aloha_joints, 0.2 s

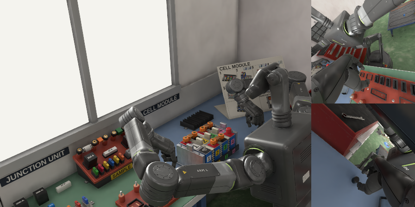R joints 114 59 -95 115 130 -115 -122, 325 -280 911, 0 0 -100, -100 -10 0, 17, tips 14 24 124, 15 70 125, 6 43 74, -10 40 66, -21 39 60. L joints 148 70 -121 103 146 -110 -99, 329 334 1003, 0 0 -100, 76 65 0, 20, tips 15 -22 124, 15 -71 126, 7 -43 74, -10 -40 66, -22 -39 59. Torso joints 176. Base. Camera -412 1020 1724, 68 -61 -41, -69 -72 -8
[2.588, 1.220, -2.119, 1.801, 2.544, -1.919, -1.723, 0.21, 0.015, -0.022, 0.124, 0.015, -0.071, 0.126, 0.007, -0.043, 0.074, -0.010, -0.040, 0.066, -0.022, -0.039, 0.059, 1.981, 1.033, -1.663, 2.005, 2.265, -2.010, -2.134, 0.18, 0.014, 0.024, 0.124, 0.015, 0.070, 0.125, 0.006, 0.043, 0.074, -0.010, 0.040, 0.066, -0.021, 0.039, 0.060, 0.176, 0.000, 0.000, 0.000]

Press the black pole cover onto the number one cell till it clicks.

[2.591, 1.220, -2.117, 1.801, 2.546, -1.921, -1.722, 0.21, 0.015, -0.022, 0.124, 0.015, -0.072, 0.126, 0.007, -0.043, 0.074, -0.010, -0.040, 0.066, -0.021, -0.039, 0.059, 1.985, 1.034, -1.695, 2.007, 2.246, -1.988, -2.153, 0.23, 0.015, 0.020, 0.124, 0.015, 0.073, 0.125, 0.006, 0.043, 0.074, -0.010, 0.040, 0.066, -0.021, 0.039, 0.060, 0.176, 0.000, 0.000, 0.000]
